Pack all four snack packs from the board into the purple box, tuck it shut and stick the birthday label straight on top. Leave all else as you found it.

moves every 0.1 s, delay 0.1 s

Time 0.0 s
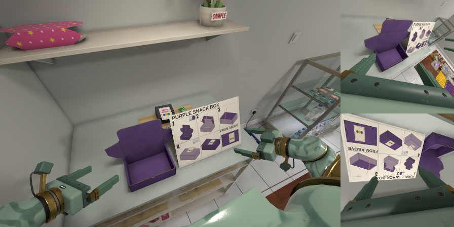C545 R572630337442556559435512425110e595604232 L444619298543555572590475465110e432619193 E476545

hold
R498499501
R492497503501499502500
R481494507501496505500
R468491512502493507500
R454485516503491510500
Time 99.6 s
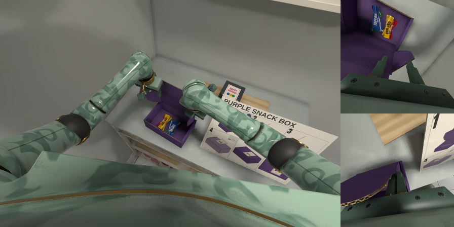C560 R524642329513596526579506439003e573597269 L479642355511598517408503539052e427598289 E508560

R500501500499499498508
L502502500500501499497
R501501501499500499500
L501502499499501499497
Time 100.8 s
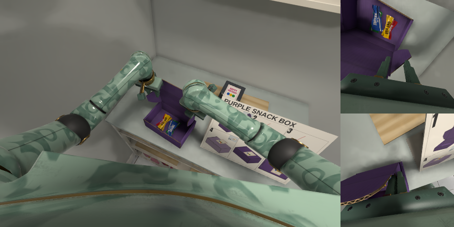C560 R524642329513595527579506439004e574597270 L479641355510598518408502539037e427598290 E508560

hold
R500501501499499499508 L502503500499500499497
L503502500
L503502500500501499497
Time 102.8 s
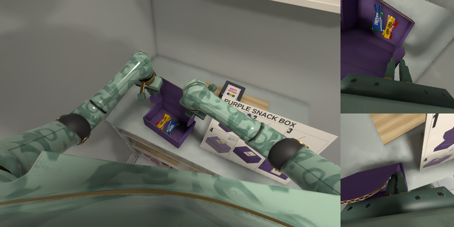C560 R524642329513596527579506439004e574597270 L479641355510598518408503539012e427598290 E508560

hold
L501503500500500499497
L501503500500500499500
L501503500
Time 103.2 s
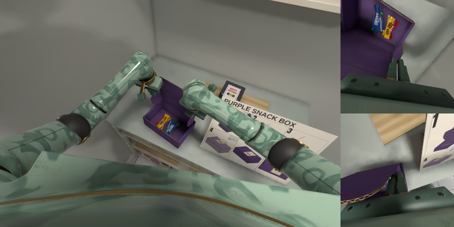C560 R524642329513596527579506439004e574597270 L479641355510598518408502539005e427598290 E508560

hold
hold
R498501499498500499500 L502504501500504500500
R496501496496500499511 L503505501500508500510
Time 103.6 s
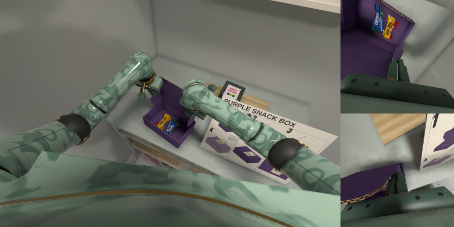C560 R524642329513596527579506439004e574597270 L479641355510598518408503540005e427598290 E508560

R495501494494500499500 L503506502499511501500
R494501493492499500500 L503505503500513501500
R493501492492499500500 L503503503500513501500
R494501492494500500500 L502503501500512501500
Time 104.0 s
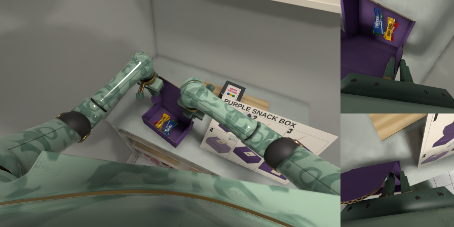C560 R522642326513597519579502439015e571597270 L480643355512598516416501554015e428597290 E508560

R496501495496500500500 L502501501500508500500
L501501500500503500500
L501500500
R499500500
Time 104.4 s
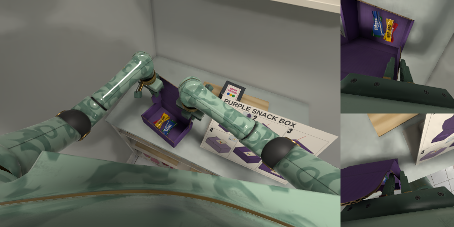C560 R521642325513598515579499438015e570598271 L480644356512598515421500562015e428596292 E508560

hold
R499501500499499500497 L501500500500500499497
hold
R500501500499499499497 L501500499500500500497
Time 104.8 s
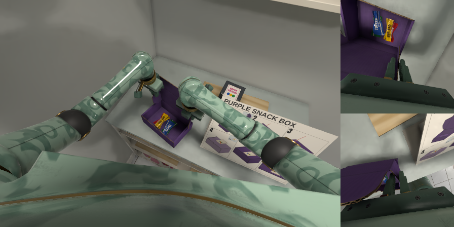C560 R521642325512598515579500439012e570598271 L481644356512598515421501561013e428596292 E508560

hold
R500500500499500499497 L501500499500500500497
hold
hold
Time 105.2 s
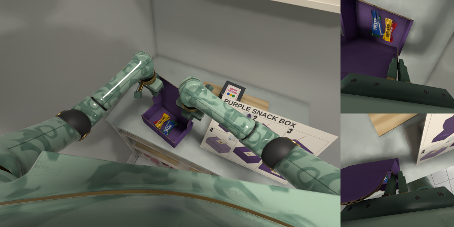C560 R521642325512598515579500438007e570598271 L480644356511598515421500561005e428596292 E508560

hold
hold
hold
R500501500498499498497 L502500499499501499497
hold
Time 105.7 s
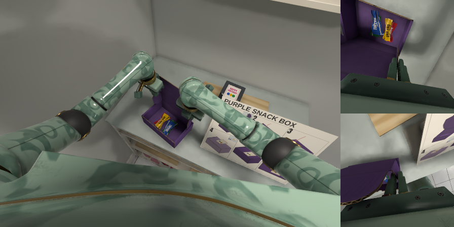C560 R521642325511598516579501438006e570598270 L480644356511598515421500561005e428596292 E508560

hold
hold
R501502500498500496500 L503500496501500499500
R502502501499499496504 L503500494501498498500
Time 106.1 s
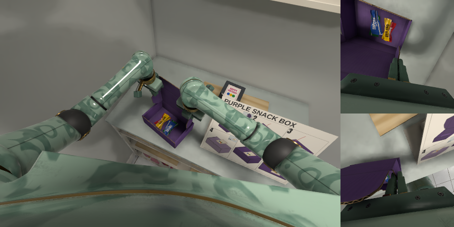C560 R521642325510598517579502439004e571598270 L480644356512598515420500560002e428596292 E508560

R503503502499499495500 L502500492502497498504
R503503503500499494500 L502501491503495497500
R503503503501498494500 L502501490503493496500
R503503503501498494500 L502501489504493496500
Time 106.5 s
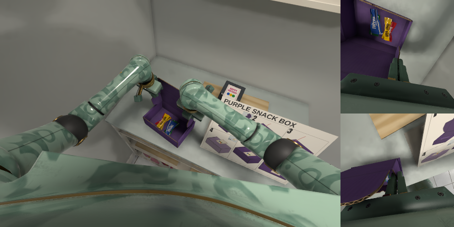C560 R521642326513597521579503439004e571598270 L479645354514597520415501553002e425598289 E508560

R504504504502499494500 L502501488504492496500
R504505504502499494500 L503501487504492495500
R504504504502498495500 L503501488504493496500
R503503503501498495500 L503501489504494496500
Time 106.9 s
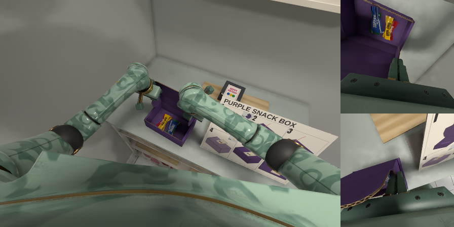C560 R523643327516595527581504441004e572598269 L479646350515595527409503541002e422601283 E508560

R502503502501499495500 L504501491503495497500
R502503501 L504500493502497498500
R501503501
L504499496501501499500
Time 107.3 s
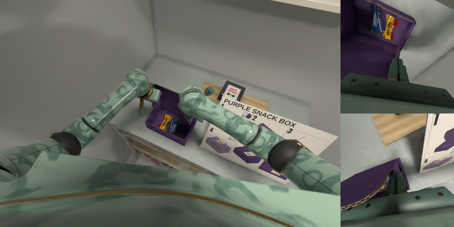C560 R524644328517593531581505442004e574598269 L479646348515594531406504534002e421604278 E508560

R500502501498500496500 L504499497
R500502500
hold
R499505497501500495500 L503502495504501497506
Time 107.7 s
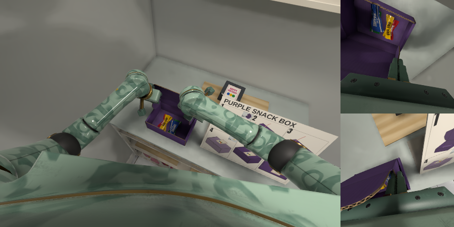C560 R524644328517593532581505442004e574598269 L479647348516593532406504534002e421604278 E508560

R496509492508501492500 L500507490510501494500
R493512488512502489500 L498510485515501492500
R492512487513503488500 L497512484515500491500
R493514488514502489500e485508491 L498513485516501490500
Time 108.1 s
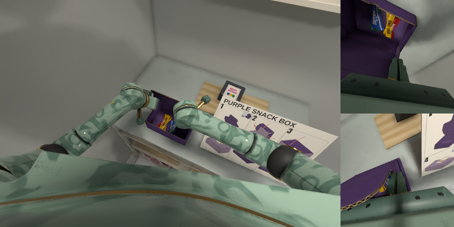C560 R522647325524586545581508442003e573600266 L477650345522586546406506533003e415606270 E508560

R494516489514502489500e484508492 L498514487516501491500
R495516490513501488500e482508492 L498515487515502492500
R496516491513501488500e479510489 L499515488515502492500
R496517492513502489500e477511484 L499516489515502491500
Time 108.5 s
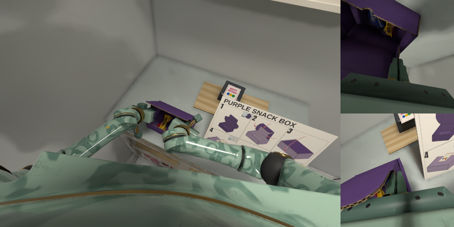C560 R519653320534569564582512444003e569604262 L475656341532569565407510535003e407607256 E508560

R496518492514502489500e474512481 L499516490516501491500
R497519493513502489500e472511481 L500516492516501492500
R498519494513502490500e471509482 L500516493516501492500
R499516495509502493521e475506486 L501513493513501494521
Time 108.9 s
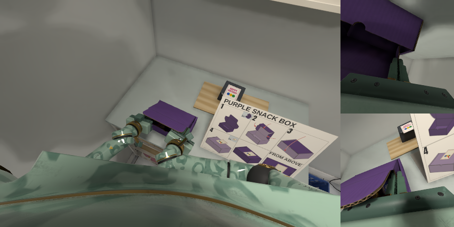C560 R518659317542546578583514446003e561608255 L474663339540547579409513538003e411610242 E508560

R500509497503502496500 L501507493
hold
hold
hold
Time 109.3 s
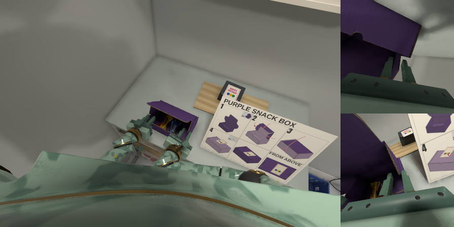C560 R517662316545539580583514446024e554610251 L474666337542539582409514540024e419613235 E508560

hold
hold
hold
L500500500
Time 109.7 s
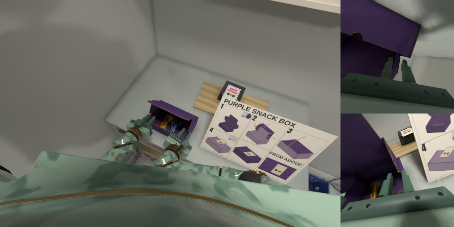C560 R517663316546540580583514446024e554610251 L474666337542539582409514540024e419613235 E508560

hold
R499497493498498497500 L498497496501501502500
R499493482493494493500e510506485 L494491490501503505500
R500489476490492490500 L491487484502505507500
R502486479489490489500 L490486482502505508500
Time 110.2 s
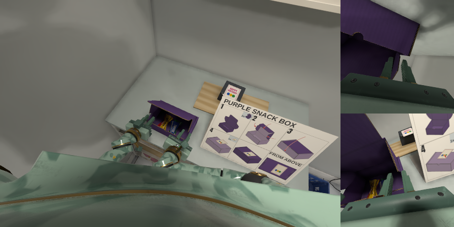C560 R517661313544541580585507449024e556611248 L473665335542540581410510542024e416612233 E508560

R504486486488489490500 L492487485502505508500
R505487494487489492500 L496489489502505508500
R505487498487489493500 L498490490502505508500
R506486499487489494500 L499490490502506508500
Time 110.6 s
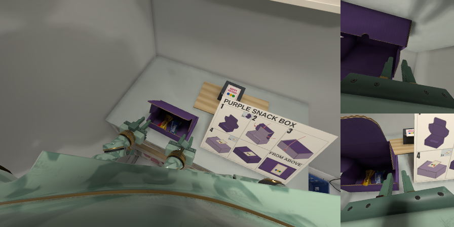C560 R518656306538550578592487463024e565611246 L469659329543543580413498548024e406608231 E508560

R506485499487488494500e521493511 L500490491501506508500
R506486500487488493500e519492512 L502491492501505508500
R507486501487489493500e516492510 L504492494501505508500
R507485501487489494500e515493509 L504492494501505509500
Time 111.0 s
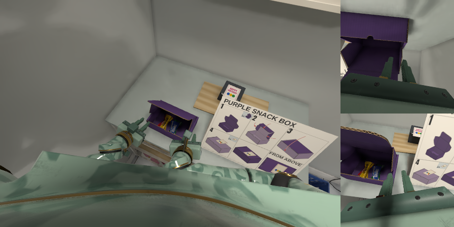C560 R520650306530561573595473484024e574608250 L469655325544546577418487555024e399604233 E508560

R506485500487489494500e514493509 L503492494501506509500
R506485502487489493500 L504492493501506508500
R506486503487488494500 L504491494501505508500
R507486504488488494500 L504492494500505508500
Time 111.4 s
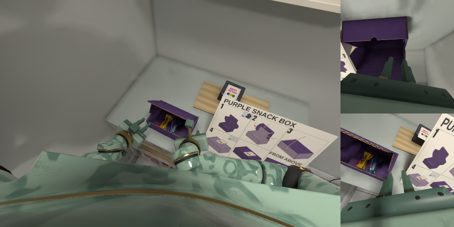C560 R523643306525572565593463506024e580605254 L471652323544550574425476561024e394601237 E508560

R507487505489487495500 L504492494500506508500
R505487506490486496500 L504492494501506508500
R505486507491485496500 L504492494501505508500
R505486507491484496500e516482517 L504491494501505508500
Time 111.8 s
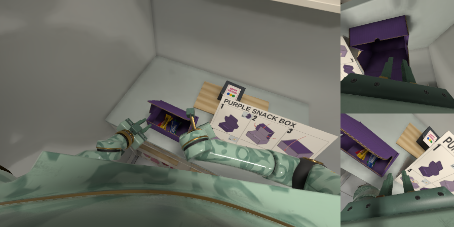C560 R526638308518580557586459530024e585601258 L472648320544555571433467567024e390599241 E508560

R506487508491484497500e517479518 L504492494501506508500
R505487509491484497500 L504492495501506508500
R505487510491484497500 L504492495501505509500
R504487510491484497500 L504492495501505509500
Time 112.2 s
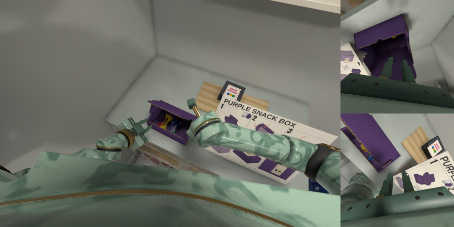C560 R528632311510586549574460554024e591593265 L474645318542559569443458571024e388598245 E508560

R505488511491484497500 L505492495501505508500
R505490511491484497500 L505492496501505508500
R504492512491484497500 L505492496501505508500
R503493512492484497500 L505492496500506508500
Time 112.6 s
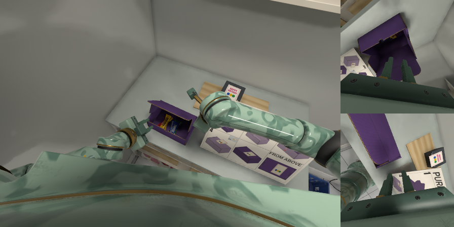C560 R530627316504592539557466575024e596586271 L476641316540563567454450574024e389598248 E508560

R503495512493484497503 L505491497500506508504
R503496514494483497500 L506491497501505508500
R503498515496482497503 L507491497501505508500
R502499516499482498500 L507491497501505508500
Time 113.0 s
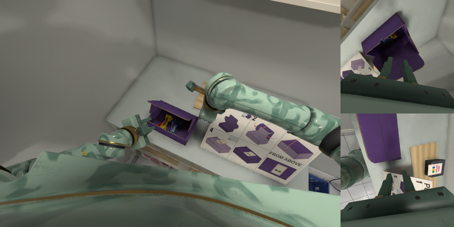C560 R531625321500596529535472590027e597580275 L478638314537567564467445577028e390598251 E508560

R502501518501482499505 L507491497501505508505
R501503519501482499500 L507491498501505508500
R501506519501481498504 L508491498501506509500
R499508519501481498500 L508492499501506509500e511505512
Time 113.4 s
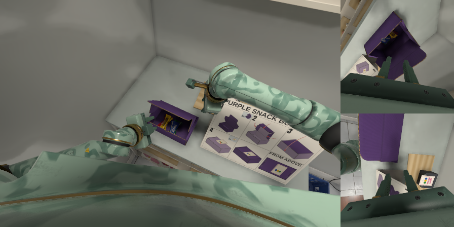C560 R532626329495596528509473596035e596579276 L481634313534570563480441578033e394600255 E508560

R499509519501481499504 L507491499501505508505
R499509518501482499500 L508491499501505508500
R498510517502482499504 L508492499501505508500
R498512515502481499500 L508492500501505508500
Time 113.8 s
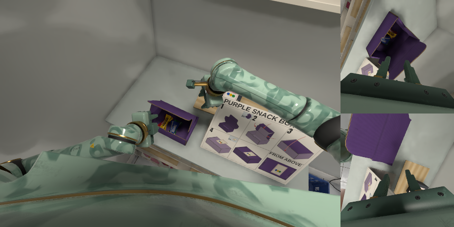C560 R532630337490596526482472594043e594579277 L485630313530573561494438578038e399603259 E508560

R497514514501481498505 L508492500501505508505
R496515514501482498500 L508492500501505509500
R495517514501482499504 L508492500501505508500
R494520513501481499500 L509493502501505508500
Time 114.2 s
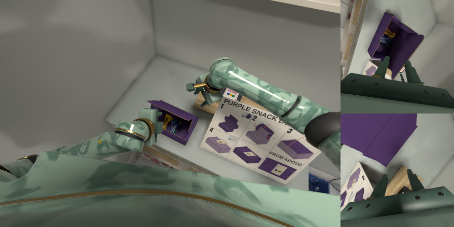C560 R531635343486596524456472585052e590580279 L488627313526576560507437577043e406605262 E508560

R493522512501481499504 L510494502501505508503
R492524510501482498500 L510495503501506509500
R491525508501481498504 L511495504501506509500
R491526506501481499500 L512497506500505508500
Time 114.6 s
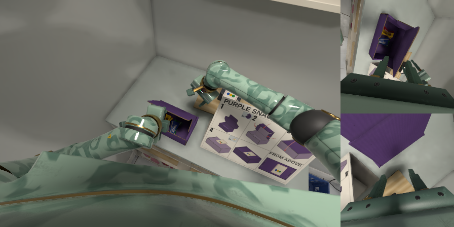C560 R528645349482596520434472570060e583582282 L492624314521578559522437575046e414607265 E508560

R491527506501481499504 L513498507501505508500
R491527506501482498500 L513499508501505508500
R493520505501486499500 L510499506501504506500
R496509502501493500500 L505499503
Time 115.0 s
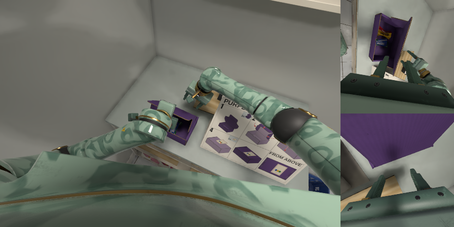C560 R524656352479596516417474549068e572583284 L497624317516580559535440572046e423608269 E508560

hold
L500499499500500500500
hold
hold
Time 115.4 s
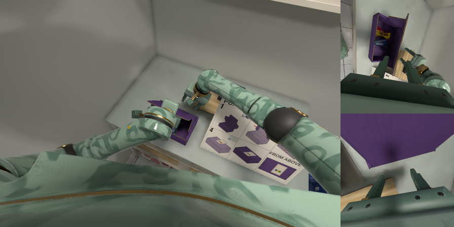C560 R523658353478596515414473543068e569584285 L499623317515580559538441571046e425608270 E508560

R499519500500502499500 L500507505501500499496
R497536500500503499500 L501513510502501499494
R496536499 L502515512
R496525497500501499500 L503514511501501499500
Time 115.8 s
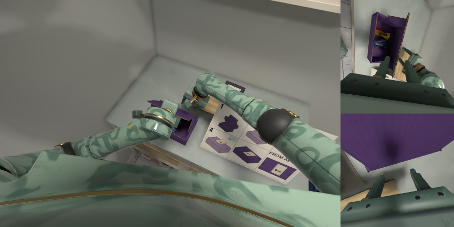C560 R523666353479597515415474545068e563585284 L499626320516579560538439570040e423607272 E508560

R497516495 L504514509
R498509495 L504511507e497495508
R498504496 L503507504
hold
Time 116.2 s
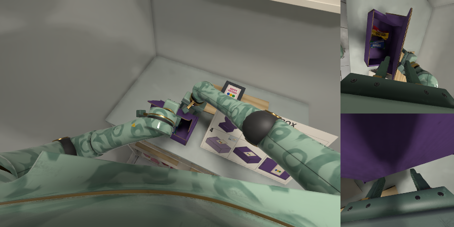C560 R521674352480597515415475546068e555586284 L501632324517578560538439569040e422606275 E508560

hold
L500499500500500500460
hold
hold
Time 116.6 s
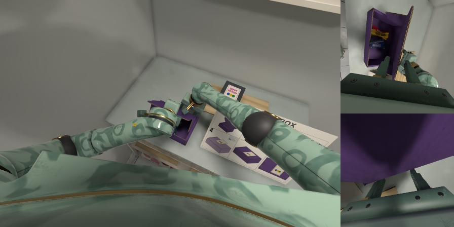C560 R521674351480597515415475546068e556586284 L501633324517578560538439569035e422605276 E508560

L500499499
L500500499501500499500
L499502498507500496500
L498504496513500492500
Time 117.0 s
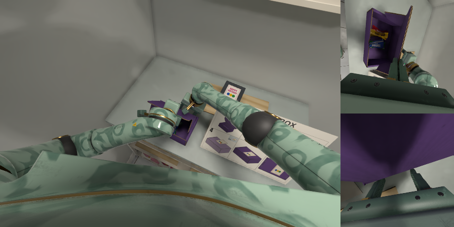C560 R521674351480597515415475546068e556586284 L501633324517578561538438569002e422605276 E508560

L498505496516500491500
L498504497517500490500
L498504497517500490500
L499505498517500490500
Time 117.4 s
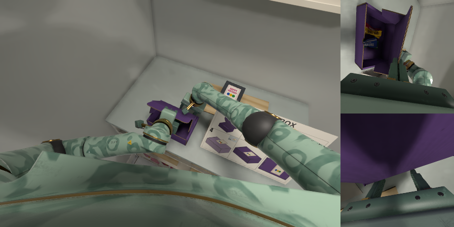C560 R521674351480597516415475546068e556586284 L500634323525560576529421554002e414605272 E508560

L499505498518500490500e493501493
L499506499518499491500e497502494
L499506500518499491500
L500506501517499491500
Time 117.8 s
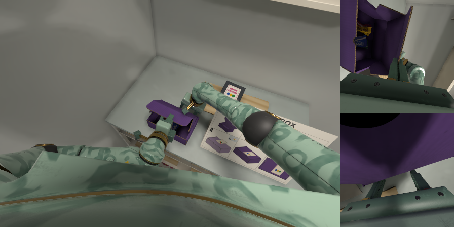C560 R521674351480597516415475546068e556586284 L500637322533536588517407532002e410604269 E508560

L500506501518499491500
L500506502517499491500
L500506502517498491500
L501507502517498491500
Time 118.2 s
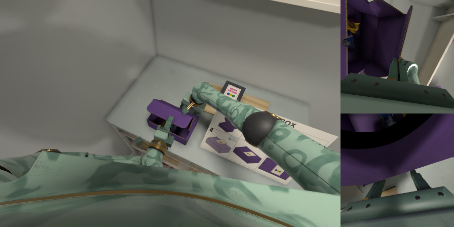C560 R521674351480597516415475546068e556586284 L500639322536508593504400507002e413607266 E508560

L501507503517498491500
L501506504516499491500
L501506505516498491500
L501506505516498491500
